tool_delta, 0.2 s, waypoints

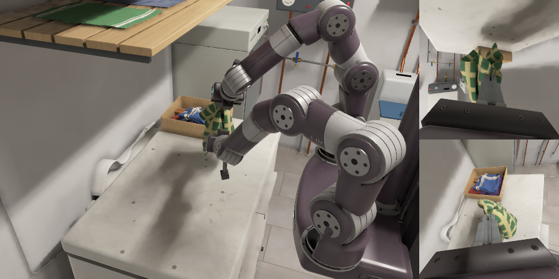R 49 527 1038, -18 69 70, 98 16 9, 3. L 36 630 969, -15 42 89, -98 -17 -8, 2. Base. Camera 812, 1 54 84, 100 -2 0

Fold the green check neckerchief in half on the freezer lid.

R500500499500500500503 L500500500500500500498 B500500500
